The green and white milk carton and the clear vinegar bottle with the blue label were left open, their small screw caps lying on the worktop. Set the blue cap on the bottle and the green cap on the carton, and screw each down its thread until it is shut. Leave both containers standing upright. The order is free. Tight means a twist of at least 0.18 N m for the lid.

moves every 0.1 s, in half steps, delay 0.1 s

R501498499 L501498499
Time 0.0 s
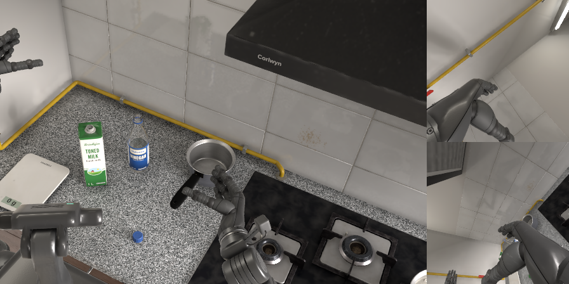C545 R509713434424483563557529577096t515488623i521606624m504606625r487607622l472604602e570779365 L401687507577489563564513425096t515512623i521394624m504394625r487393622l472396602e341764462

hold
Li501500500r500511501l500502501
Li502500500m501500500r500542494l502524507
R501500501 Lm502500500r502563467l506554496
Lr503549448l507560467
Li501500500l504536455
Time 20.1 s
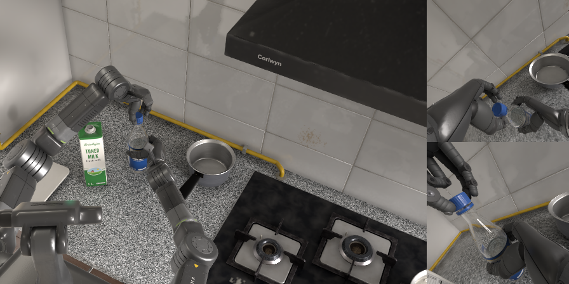C545 R460807546425541551556500583054t515512625i521579625m504583625r488584621l472603603e508779427 L463772545500600500469500405037t515480624i524427625m506427625r490460566l479461559e399760482

L499496499500402500500
L500498497501402501500
L500498494501422501500
L500496494499458501500
L498496496499486501500
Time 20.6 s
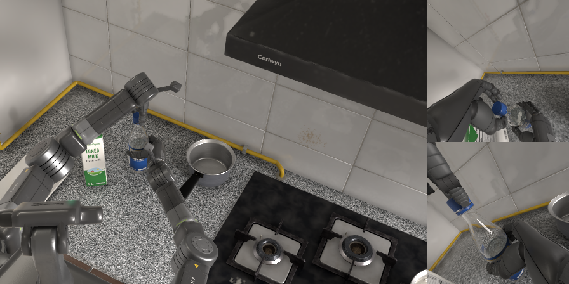C545 R460807546425541551556500583054t515512625i521579625m504583625r488584621l472603603e508779427 L463772545500600501541501409037t515480624i524427625m506427625r490460566l479461559e414756480

hold
Lt500496500i500505500m500504500
hold
Lt500496500i500505500m500504500
Lt500497500i500505500m500504500
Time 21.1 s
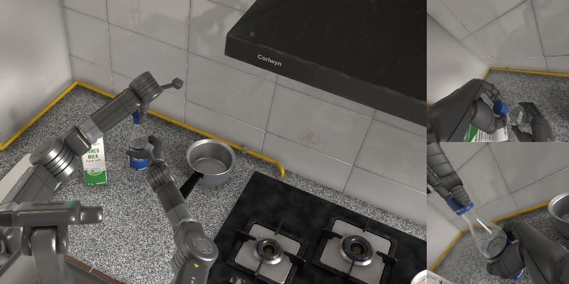C545 R460807546425541551556500583054t515512625i521579625m504583625r488584621l472603603e508779427 L462772545499600500544500410030t515476624i524432625m506430625r490460566l479461559e415755480

Lt500497500i500505500m500504500
Lt500501500i500505500m500499500
Lt500494499i499502499m500503499
Lt502480494i498508497m500509496r500500497l500500498
Rm501491498 Lt502475492i498510496m500512496
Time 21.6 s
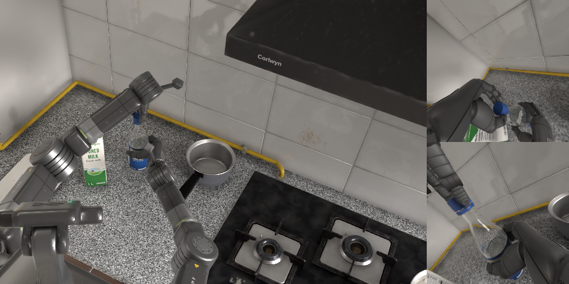C545 R460807546425541551556500583054t515512624i521579625m504583625r488584621l472603603e508779427 L462771545499600500543500410025t515475624i524435625m506433625r490460566l479461559e415755480

Li499511497r500500497l501500497
L501498496500524500500t502476492i498513496m500512495r500500497e473506505
L503498497500568500500i498513496m499513495l501499498
L500498497500606500500t502475492r500500497l500500498
L498498496499620499500t503472490i498514495m499514495l500500498
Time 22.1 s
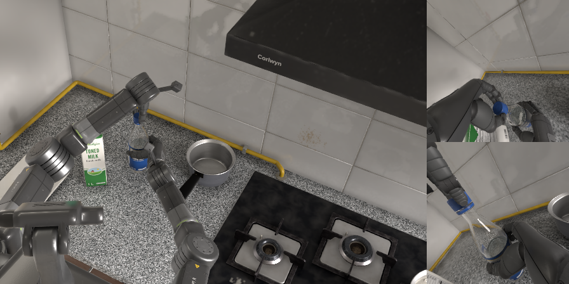C545 R460807546425541551556500583054t515512625i521579625m505583625r488584621l472603603e508780427 L463772545499600500517500401023t515473624i524436625m506434625r491460561l479460555e405758482

L500498494499622499500t503468487i498516494m500515494r500500497l500500498
L503498494499622499500t503467487l500499498
L504498496501620499500r499499498l500499498
L503498497501618499500t503468487m500516494
L501498496501598499500t501481494i498509497m500509497
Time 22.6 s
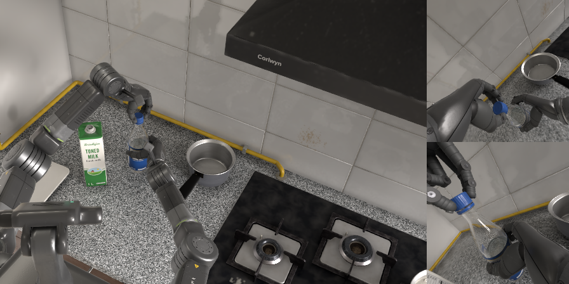C545 R460807546425541551556500583054t515512625i521579625m505583625r488584621l472603603e508780427 L463772545499600500424499435022t516472624i524437625m505434625r490459557l479459552e396760482

L501498496501558499500t500498500i500501500m500501500r501501501l500500501
Lt500501500i500499500m500499500
L501498496t500501500i500499500m500498500
Lt499501500i500498500m500498500
Lt499501500i500497500m500497500
